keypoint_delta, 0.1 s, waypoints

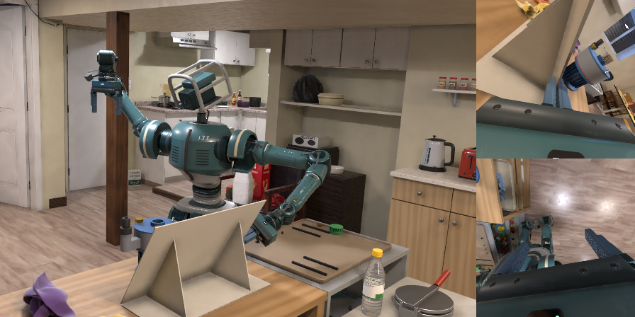R -522 185 1931, 0 100 0, -92 0 39, 110. L 30 544 1478, -77 33 -54, -63 -50 59, 3. Base. Camera 652, 1 18 98, 100 -5 0

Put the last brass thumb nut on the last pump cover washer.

R500500500 L501500499502503500496499505 B500500500
